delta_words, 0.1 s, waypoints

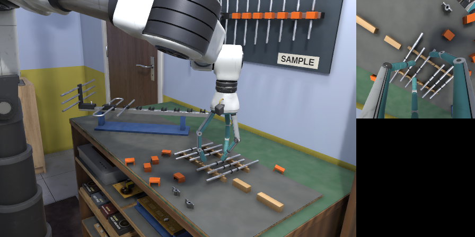R 137 385 799, 0 100 0, -65 0 76, 62, tips 0 -7 200, 47 23 200, -47 23 200. Base. Camera 453, 1 32 95, 100 -2 0

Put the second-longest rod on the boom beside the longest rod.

R right 36 down 15 near 38 cw 3 close 1t500500500i500500500m501500500 B500500500
